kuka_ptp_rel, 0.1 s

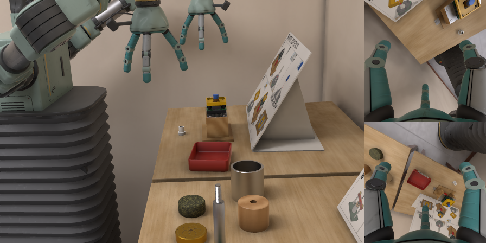R joints 121 46 -90 98 -118 139 93, 447 -258 255, 0 0 -100, 0 100 0, 142, tips 0 -82 147, 71 41 147, -71 41 147. L joints 123 25 -103 72 -106 125 -88, 545 168 256, 0 0 -100, 0 -100 0, 142, tips 0 82 147, 71 -41 147, -71 -41 147. Torso joints 243. Base. Camera 639 -1348 471, -11 95 -30, 99 10 -5

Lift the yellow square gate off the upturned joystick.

R: PTP_REL {A1 0.01, A2 0.02, A3 0.02, A4 0.05, A5 0.01, A6 0.01, A7 0.03}
R: SET_thumb({thumb_x 0.0, thumb_y 2.0, thumb_z 0.0})
R: SET_index({index_x -1.0, index_y -1.0, index_z 0.0})
R: SET_middle({middle_x 1.0, middle_y -1.0, middle_z 0.0})
L: PTP_REL {A1 -0.44, A2 -0.67, A3 0.33, A4 -0.18, A5 0.03, A6 -0.34, A7 0.75}
L: SET_thumb({thumb_x 0.0, thumb_y -2.0, thumb_z 0.0})
L: SET_index({index_x -2.0, index_y 1.0, index_z 0.0})
L: SET_middle({middle_x 2.0, middle_y 1.0, middle_z 0.0})
